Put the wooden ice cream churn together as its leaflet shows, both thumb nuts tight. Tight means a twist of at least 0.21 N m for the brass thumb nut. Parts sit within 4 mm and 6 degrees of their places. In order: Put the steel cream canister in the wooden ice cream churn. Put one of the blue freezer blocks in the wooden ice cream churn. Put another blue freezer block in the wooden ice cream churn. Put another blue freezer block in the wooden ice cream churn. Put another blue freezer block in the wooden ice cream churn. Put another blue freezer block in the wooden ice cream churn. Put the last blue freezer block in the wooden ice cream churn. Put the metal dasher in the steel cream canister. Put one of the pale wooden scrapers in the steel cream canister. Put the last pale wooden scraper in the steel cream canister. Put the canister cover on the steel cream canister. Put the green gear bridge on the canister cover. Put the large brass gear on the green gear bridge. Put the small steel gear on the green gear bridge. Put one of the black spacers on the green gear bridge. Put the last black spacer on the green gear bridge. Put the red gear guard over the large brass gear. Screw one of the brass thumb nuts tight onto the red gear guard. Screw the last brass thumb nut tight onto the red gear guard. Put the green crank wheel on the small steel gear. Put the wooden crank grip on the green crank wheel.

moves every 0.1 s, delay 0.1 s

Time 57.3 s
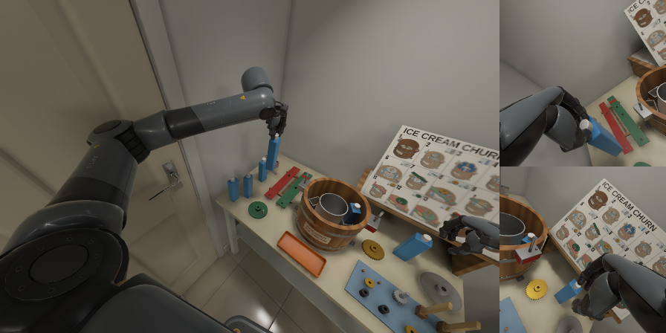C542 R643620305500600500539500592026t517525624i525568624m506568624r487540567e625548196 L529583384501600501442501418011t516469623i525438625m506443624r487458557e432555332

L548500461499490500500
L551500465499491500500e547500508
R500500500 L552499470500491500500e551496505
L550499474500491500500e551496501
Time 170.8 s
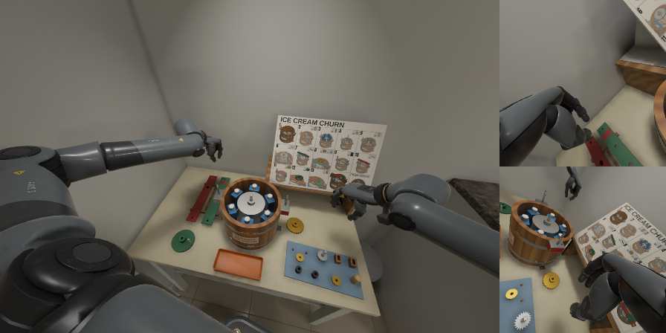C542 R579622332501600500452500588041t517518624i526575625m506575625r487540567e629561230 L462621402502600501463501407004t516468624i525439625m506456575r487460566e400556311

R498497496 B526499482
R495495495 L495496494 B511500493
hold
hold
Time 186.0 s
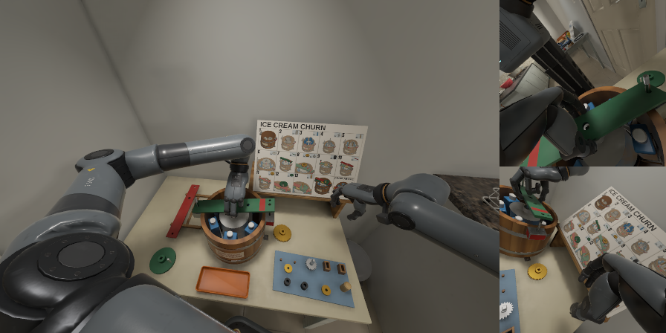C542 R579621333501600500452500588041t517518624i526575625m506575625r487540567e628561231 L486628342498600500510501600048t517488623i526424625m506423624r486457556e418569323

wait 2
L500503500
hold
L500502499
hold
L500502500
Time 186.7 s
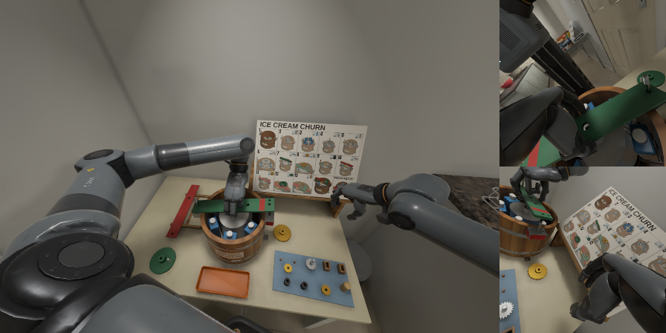C542 R579621333501600500452500588041t517518624i526575625m506575625r487540567e628562231 L485629342498600500510501600048t517488623i526424625m506424624r486457556e418569323

L501500500
hold
L500501499
L500502499
hold
L500503500
L500502499
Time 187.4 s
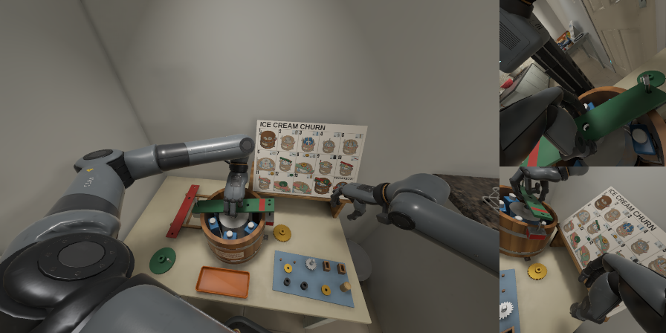C542 R579621333501600500452500588041t517518624i526575625m506575625r487540567e628561231 L485629342498600499510501600048t516488623i526424625m506424624r486457556e418569323

L501501499
hold
L500501500
hold
L500502500
hold
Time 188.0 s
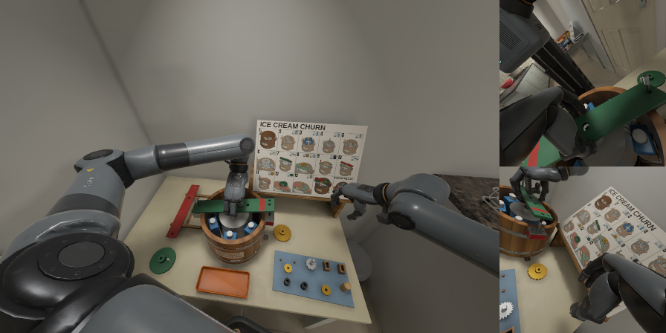C542 R579621333501600500452500588041t517518624i526575625m506575625r487540567e628561231 L485629342498600499510501600048t516488624i526424625m506424624r486457556e418569323

L500501499
L500500500
L500501501
hold
L500502500
hold
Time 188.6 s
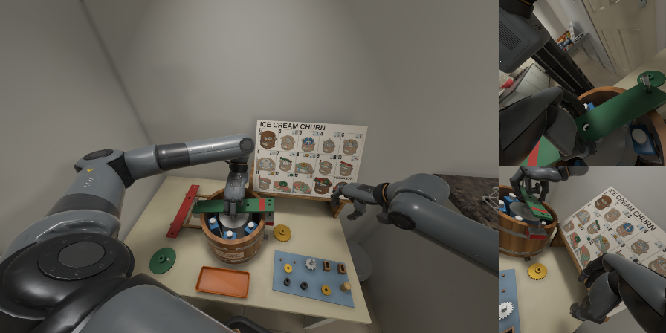C542 R579621333501600500452500588041t517518624i526575625m506575625r487540567e628562231 L485629342498600499510501600048t516488623i526424625m506424624r486457556e418569324

hold
L499501501
L500501501
L501501501
hold
L500502500
hold
L501502501
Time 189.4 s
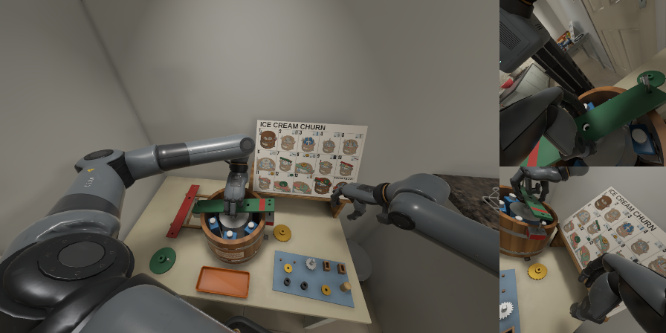C542 R579621333501600500452500588041t517518624i526575625m506575625r487540567e628562231 L485629342498600499510501600048t516488623i526424625m506423624r486457556e418569324

L501501501
Lt503471495m500511498
L500501500
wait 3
L501501501
L503500500
hold
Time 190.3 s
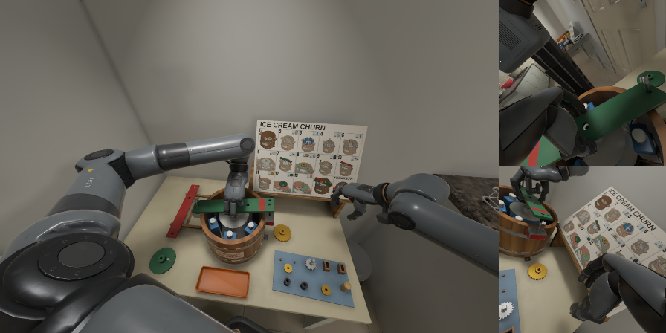C542 R579621333501600500452500588041t517518624i526575625m506575625r487540567e628561231 L486628342498600499510501600048t517488624i526423625m506423624r486457556e418569324

L502499500
L503499499
L502500499
L501500499
L501501499
hold
L501502499
L502501498t501472495i499514497
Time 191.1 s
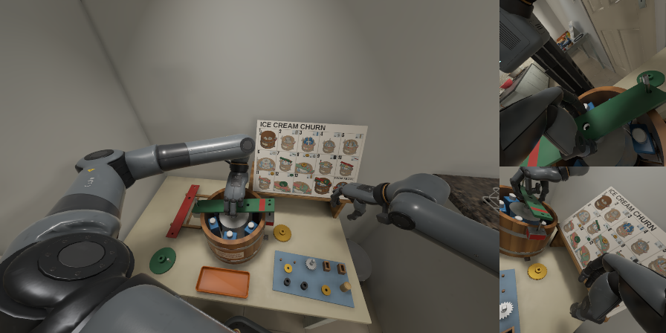C542 R579621333501600500452500588041t517518624i526575625m506575625r487540567e628561231 L486629342498600500510501600048t517488624i526424625m506423624r486457556e418569323

L501500498
hold
L500501499
hold
L500502499
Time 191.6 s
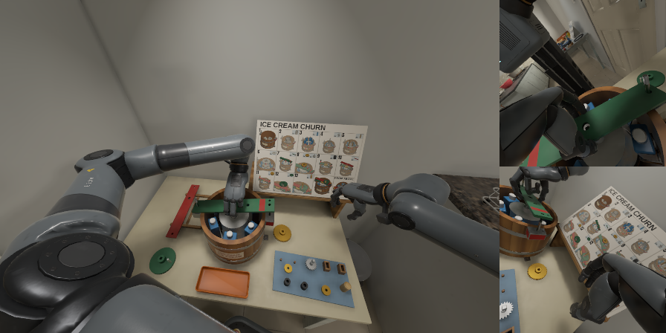C542 R579621333501600500452500588041t517518624i526575625m506575625r487540567e628561231 L485629342498600499510501600048t517488624i526424624m506423624r486457556e418569323

hold
L501501498
L500500498
L499500499
L499501500
L499502500
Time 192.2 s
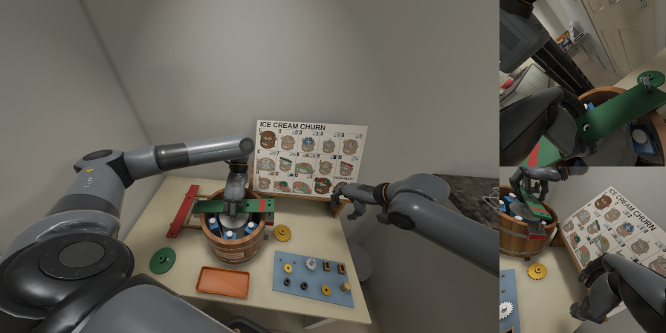C542 R579621333501600500452500588041t517518624i526575625m506575625r487540567e628561231 L485629342498600499510501600048t516488624i526424624m506423624r486457556e417569323

hold
L500502499
L499501499
L498500500
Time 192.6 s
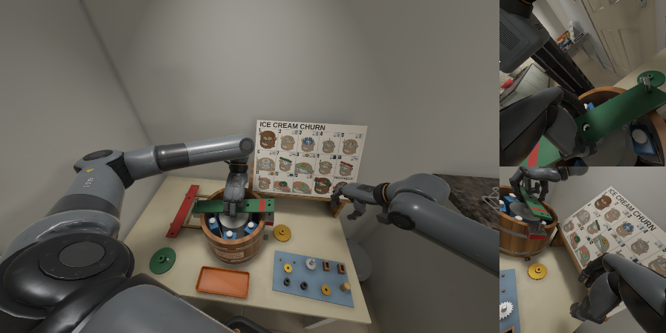C542 R579621333501600500452500588041t517518624i526575625m506575625r487540567e628561231 L485629342498600499510501600048t516488624i526424624m506423624r486457556e417569323

L498501500
hold
L499502501
hold
L499502500
